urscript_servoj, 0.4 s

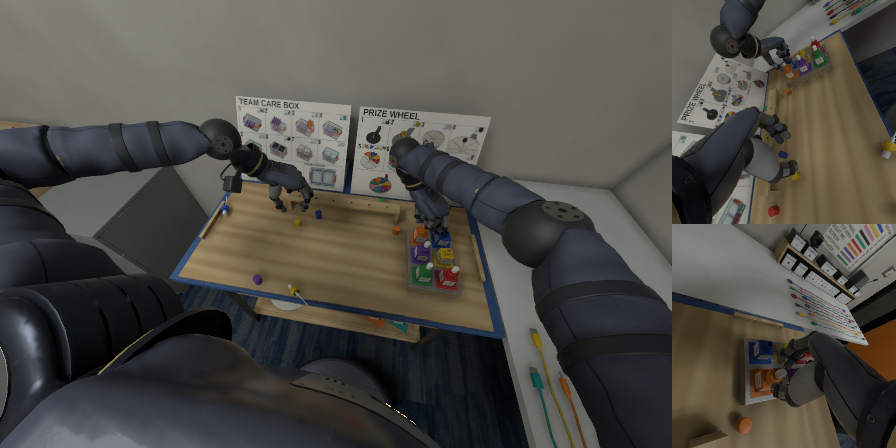R joints 82 -7 -100 43 75 -115 157, 579 -57 117, -1 -5 -100, -31 -95 5, 30, tips 15 25 124, 24 70 125, 6 70 125, -10 40 62, -22 40 57. L joints 124 81 -133 121 104 -44 -24, 431 281 194, 0 0 -100, -58 82 0, 34, tips 14 -22 125, 24 -71 125, 6 -71 126, -10 -40 66, -21 -39 59. Torso joints 722. Base. Head 23 53. Camera 119 29 625, 56 24 -79, 39 -92 0
servoj([1.4243, -0.1174, -1.7384, 0.7565, 1.3162, -2.0052, 2.7405]) # right
rq_move(175) # right
set_thumb([0.015, 0.025, 0.124]) # right
set_index([0.024, 0.070, 0.125]) # right
set_middle([0.006, 0.070, 0.125]) # right
set_ring([-0.010, 0.040, 0.062]) # right
set_little([-0.022, 0.040, 0.057]) # right
servoj([2.1644, 1.4136, -2.3284, 2.1148, 1.8100, -0.7697, -0.4119]) # left
rq_move(165) # left
set_thumb([0.014, -0.022, 0.125]) # left
set_index([0.024, -0.071, 0.125]) # left
set_middle([0.006, -0.071, 0.126]) # left
set_ring([-0.010, -0.040, 0.066]) # left
set_little([-0.021, -0.039, 0.059]) # left
set_torso([0.722])
set_base([0.000, 0.000, 0.0000])
set_head([0.4004, 0.9175])

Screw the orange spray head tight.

servoj([1.5191, 0.0776, -1.8603, 1.2742, 1.1607, -1.7787, 2.3897]) # right
rq_move(174) # right
set_middle([0.006, 0.069, 0.125]) # right
set_ring([-0.010, 0.039, 0.065]) # right
set_little([-0.021, 0.040, 0.059]) # right
servoj([2.1714, 1.4152, -2.3242, 2.1164, 1.8135, -0.7794, -0.4091]) # left
rq_move(166) # left
set_thumb([0.015, -0.023, 0.124]) # left
set_middle([0.006, -0.071, 0.125]) # left
set_ring([-0.010, -0.040, 0.065]) # left
set_torso([0.718])
set_base([0.000, 0.000, -0.0002])
